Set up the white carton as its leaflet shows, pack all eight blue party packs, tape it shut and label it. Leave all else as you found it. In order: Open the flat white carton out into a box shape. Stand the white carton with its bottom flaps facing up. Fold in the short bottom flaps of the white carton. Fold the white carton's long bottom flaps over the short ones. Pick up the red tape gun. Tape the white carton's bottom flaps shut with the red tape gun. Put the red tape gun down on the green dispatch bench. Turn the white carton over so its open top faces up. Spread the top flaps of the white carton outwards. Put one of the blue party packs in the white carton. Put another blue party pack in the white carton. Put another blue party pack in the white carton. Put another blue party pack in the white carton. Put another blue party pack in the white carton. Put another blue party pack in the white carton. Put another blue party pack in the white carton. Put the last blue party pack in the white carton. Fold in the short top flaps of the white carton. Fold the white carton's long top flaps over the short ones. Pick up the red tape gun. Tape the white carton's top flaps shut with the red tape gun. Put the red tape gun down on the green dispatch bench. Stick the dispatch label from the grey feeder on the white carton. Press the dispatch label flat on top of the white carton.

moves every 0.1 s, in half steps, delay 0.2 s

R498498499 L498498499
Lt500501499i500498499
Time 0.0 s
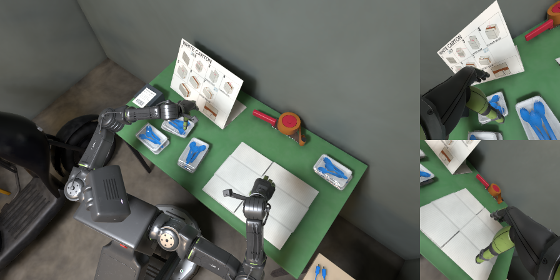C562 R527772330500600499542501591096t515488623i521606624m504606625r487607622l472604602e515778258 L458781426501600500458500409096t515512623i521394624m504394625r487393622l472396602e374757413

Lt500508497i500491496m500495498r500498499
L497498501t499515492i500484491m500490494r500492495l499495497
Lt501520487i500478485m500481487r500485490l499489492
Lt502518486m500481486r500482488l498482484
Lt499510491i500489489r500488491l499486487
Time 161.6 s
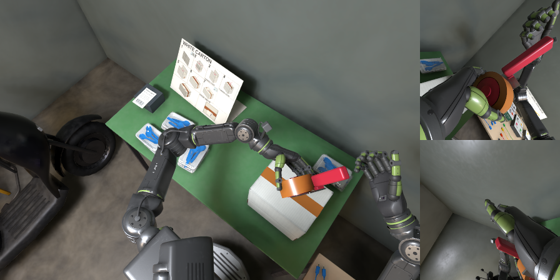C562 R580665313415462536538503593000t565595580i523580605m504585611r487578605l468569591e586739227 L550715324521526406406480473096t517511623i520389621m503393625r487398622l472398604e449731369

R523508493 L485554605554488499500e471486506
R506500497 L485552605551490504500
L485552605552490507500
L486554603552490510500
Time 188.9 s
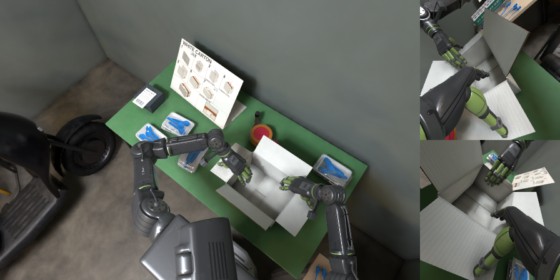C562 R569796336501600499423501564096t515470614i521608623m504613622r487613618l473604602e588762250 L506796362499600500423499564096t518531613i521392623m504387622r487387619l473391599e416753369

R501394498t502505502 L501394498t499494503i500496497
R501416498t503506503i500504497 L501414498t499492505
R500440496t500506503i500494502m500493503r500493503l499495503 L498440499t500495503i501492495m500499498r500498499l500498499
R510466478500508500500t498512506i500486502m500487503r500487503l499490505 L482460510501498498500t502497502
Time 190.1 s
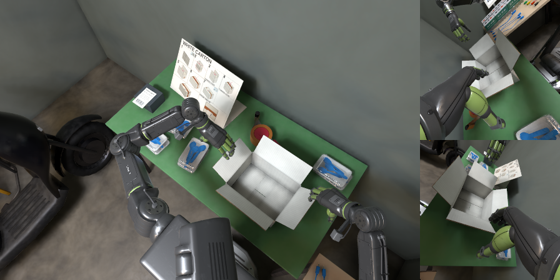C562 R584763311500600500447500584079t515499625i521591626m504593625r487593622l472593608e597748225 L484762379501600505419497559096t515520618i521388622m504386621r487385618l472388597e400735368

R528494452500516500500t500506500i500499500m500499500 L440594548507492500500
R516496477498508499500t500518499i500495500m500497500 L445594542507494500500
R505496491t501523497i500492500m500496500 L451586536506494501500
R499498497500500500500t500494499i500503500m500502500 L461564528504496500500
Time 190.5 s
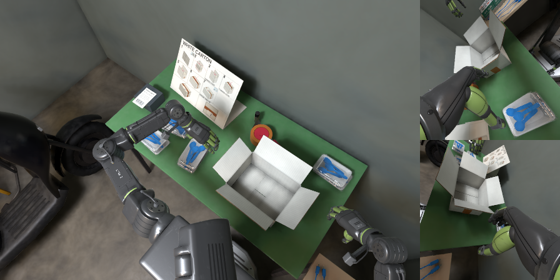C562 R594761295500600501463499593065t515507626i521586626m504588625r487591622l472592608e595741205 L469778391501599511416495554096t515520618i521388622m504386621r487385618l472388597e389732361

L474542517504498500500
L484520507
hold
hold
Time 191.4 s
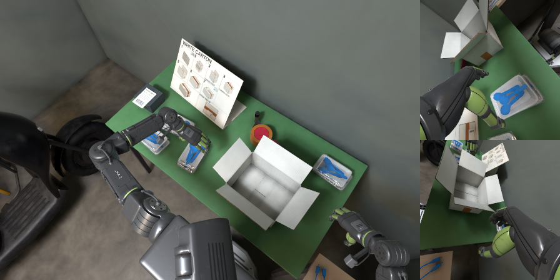C562 R595760294500600500464500593071t515504624i521589626m504590625r487591622l472592608e595740204 L460794398500599514414493551096t515520618i521388621m504386621r487385618l472388597e386732358

L501498498
R499500497
hold
hold
L496522502500498500500
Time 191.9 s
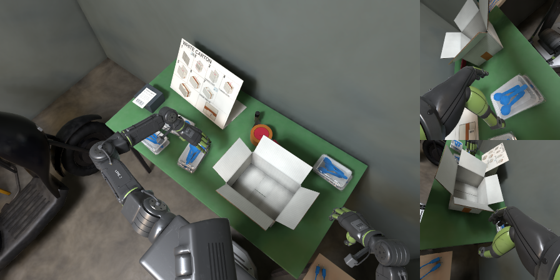C562 R595760294500600500464500593071t515504624i521589626m504590625r487591622l472592608e595740204 L461794398500599514414493551096t515520618i521388621m504386621r487385618l472388597e386732359

L492548507
R498498499 L490566508
L490570508
L494566503
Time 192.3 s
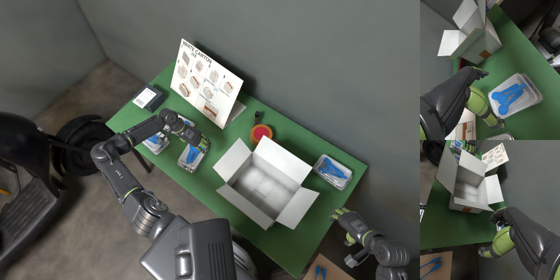C562 R595761294500600500464500593071t515504624i521589626m504590625r487591622l472592608e595740204 L460801399500599514414493550096t515520618i521388621m504386621r487385618l472388597e388735359

L498552499
L501536498
L499524497
L499512497
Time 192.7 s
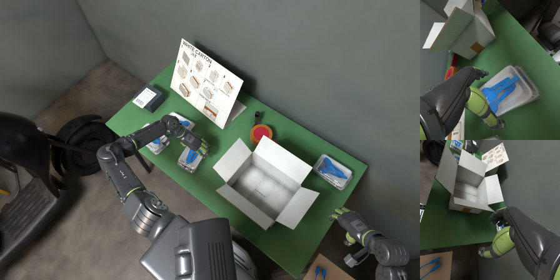C562 R595761294500600500464500593071t515504624i521589626m504590625r487591622l472592608e595740204 L459813400500599514414493550096t515520618i521388621m504386621r487385618l472388597e390740359

hold
hold
Lt500497502i500505502m500505503r500506503l500505503
hold
Lt500496503m500505503l500505503
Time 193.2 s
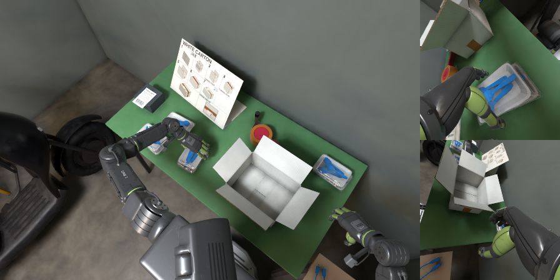C562 R595761294500600500464500593071t515504624i521589626m504590625r487591622l472592608e595740204 L459817400500599514414493550096t515520618i521388621m504386621r487385618l472388597e390742359

Lt500496502
L498498499t500498500i500502501m500501500r500507501l500506504
Lt500494501i500504502m500501500
Lt500494502i500505502m500501500
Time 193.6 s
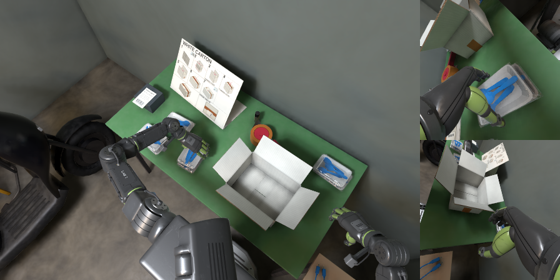C562 R595761294500600500464500593071t515504624i521589626m504590625r487591622l472592608e595740204 L459817400500599514414493550096t515518621i521395624m504391624r487391620l472394600e390742359

Lt500494502
Lt500494502i500505501m500502500r500502500
Lt500492502i500505501m500503501r500502500l500501501
Lt501494502
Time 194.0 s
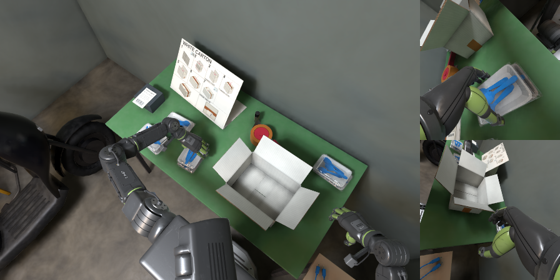C562 R595761294500600500464500593071t515504624i521589626m504590625r487591622l472592608e595740204 L459817400500599514414493550096t515515621i521397625m504392624r488398621l472399604e390742359

hold
hold
Lt501493503i500507502m500502501r500503500l501502501
hold
hold
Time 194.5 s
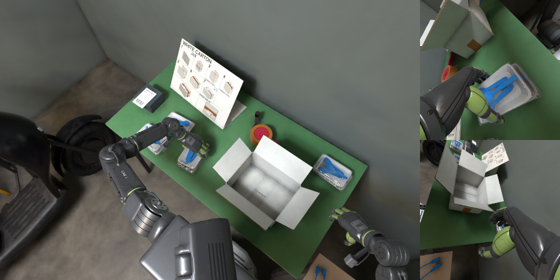C562 R595761294500600500464500593071t515504624i521589626m504590625r487591622l472592608e595740204 L459817400500599514414493550096t515514622i521398625m504395625r488399621l472400605e390742359

Lt501490503i499505501m500501500
hold
L498498499
L498484499t501492502i500505501r500502501
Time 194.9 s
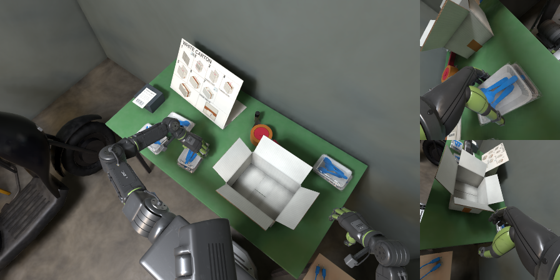C562 R595761294500600500464500593071t515504624i521589626m504590625r487591622l472592608e595740204 L459816400500599514414492550096t515515622i521399626m504397626r488401621l473402606e390742359

L498464499
L500440500
L499426497
L501420498t499492502r500501500
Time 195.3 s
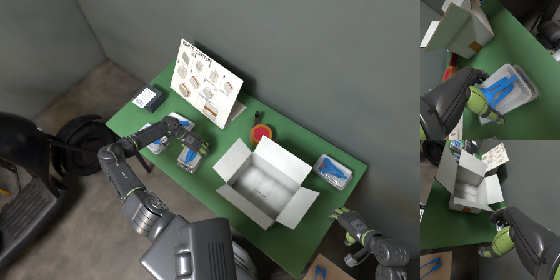C562 R595761294500600500464500593071t515504624i521589626m504590625r487591622l472592608e595740204 L459813400500599514414493550096t516514622i521399625m504397626r487401622l473402606e390740359

L501424498
L499440497
L498456499
L501476498
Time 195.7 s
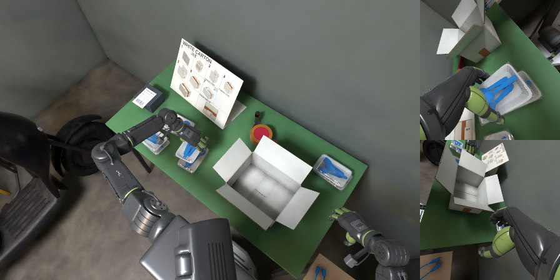C562 R595760294500600500464500593071t515504624i521589626m504590625r487591622l472592608e595740204 L459797400500599514414493550096t515514622i521399625m504397626r487401622l473402606e387734359

hold
hold
hold
hold
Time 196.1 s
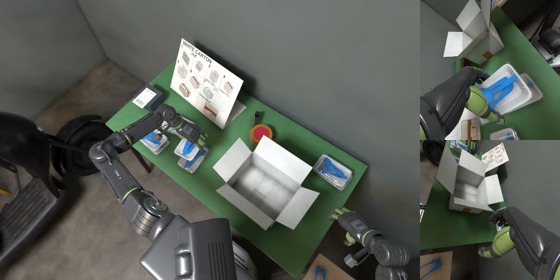C562 R595761294500600500464500593071t515504624i521589626m504590625r487591622l472592608e595740204 L459792400500599514414493550096t515514622i521399625m504397626r487400621l473402606e386732359

hold
Le501488503
L498498499
Le499486502
Le499486502
hold
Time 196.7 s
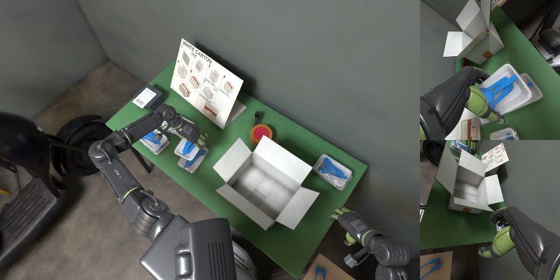C562 R595760294500600500464500593071t515504624i521589626m504590625r487591622l472592608e595740204 L459792401500599514414493550096t515514622i521399625m504397626r487400621l473402606e386730359

Le499488502
hold
Le499488502
hold
